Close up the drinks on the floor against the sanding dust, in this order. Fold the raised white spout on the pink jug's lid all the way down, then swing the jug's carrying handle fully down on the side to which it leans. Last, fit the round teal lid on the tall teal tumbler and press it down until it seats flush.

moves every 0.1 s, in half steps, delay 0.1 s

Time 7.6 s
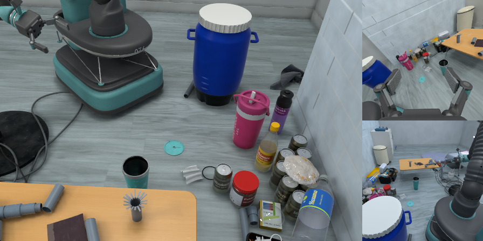C543 R405630483588524460454530417096e390539550

hold
R508502501
R521504502499498502500
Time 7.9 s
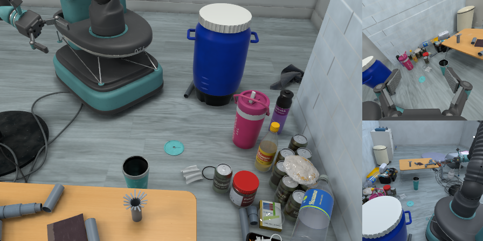C543 R405631483588524460454530417096e390539550

R543508504498496506500
R568512507499494508500
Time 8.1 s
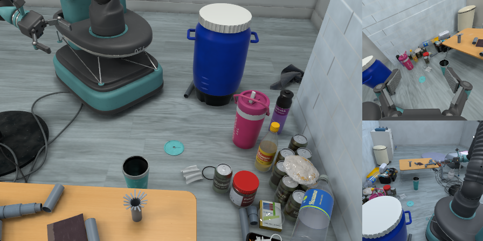C543 R409631483588525461454529416096e392538550

R591518509498492510500
R605520511498492512500
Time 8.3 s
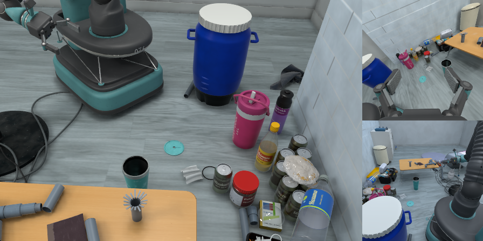C543 R419633484589528463456527415096e397537550

R612522511499492514500
R612522511499490514500
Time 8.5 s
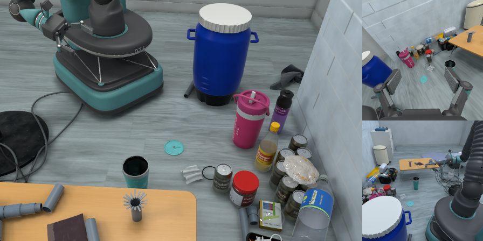C543 R430635484588532465457524413096e403535550

R612522511498490512500
R612520511498490512500
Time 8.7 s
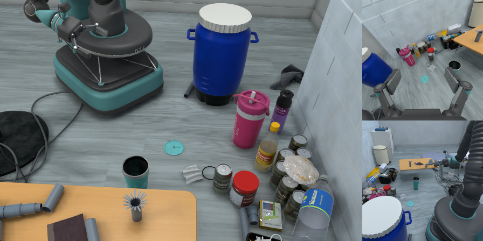C543 R442638485588536468459522411096e408534550

R612522511498490512500
R612522511497492514500
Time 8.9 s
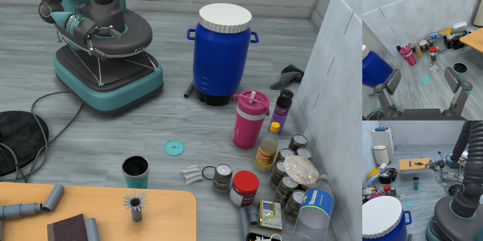C543 R454640486587540471461519410096e414534550

R612524511497492514500
R611524513498490512476
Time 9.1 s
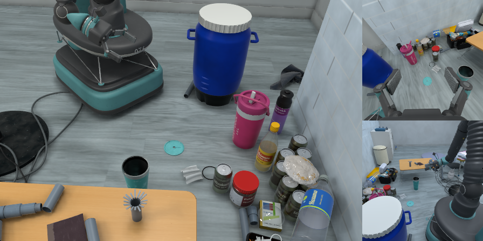C543 R466643487586544473463516409096e420533550

R610524510498490512500
R610524509498492512460
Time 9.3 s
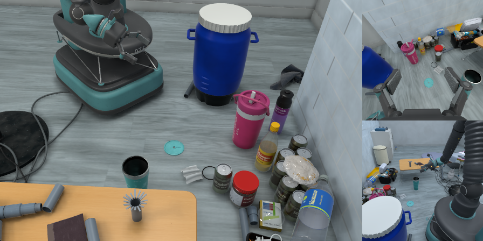C543 R477645488585547476466514407096e425534549

R610526510498492512460
R610528510498492512460
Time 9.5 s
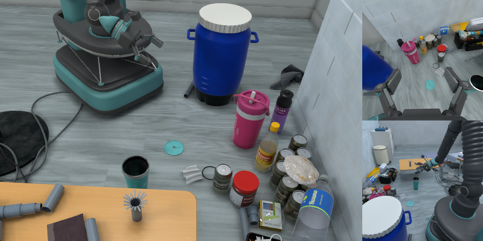C543 R489648489583551478468512406084e431534548

R610526509498490512460
R612528509498490512460
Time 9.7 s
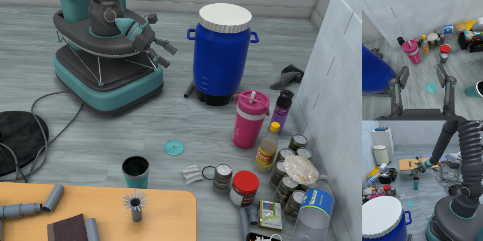C543 R500651490582555481471510405052e437536547

R610528509498492512460
R610530510497492514463
